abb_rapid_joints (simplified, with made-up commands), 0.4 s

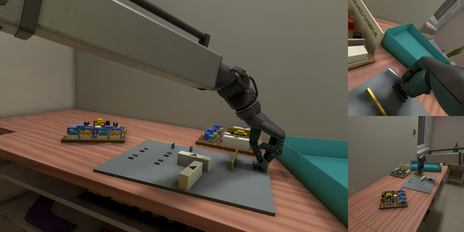R joints 47 78 314 -30 -52 54, 593 -681 34, -1 0 -100, 4 -100 0, 0, tips 15 42 121, 22 55 121, 6 54 122, -8 31 76, -18 31 67. Torso joints 703. Base. Camera -6 -466 244, 98 7 -18, 8 -99 6
MoveAbsJ [47.3,77.8,313.7,-30.1,-52.3,53.7], v10, fine, tool0;
g_MoveTo 0.0;
Set_thumb [15.2,41.5,121.3];
Set_index [22.3,55.0,121.1];
Set_middle [6.2,54.3,122.3];
Set_ring [-8.4,30.7,75.6];
Set_little [-17.6,31.5,67.4];
Set_torso [702.7];
Set_base [0.0,0.0,0.0];

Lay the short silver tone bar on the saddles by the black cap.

MoveAbsJ [46.9,79.5,306.3,-29.7,-54.0,53.0], v80, fine, tool0;
Set_thumb [22.3,80.5,93.7];
Set_index [19.1,34.0,112.1];
Set_middle [4.3,33.5,109.7];
Set_ring [-8.3,29.4,70.7];
Set_little [-15.6,29.7,60.8];
Set_base [0.0,-0.1,0.0];
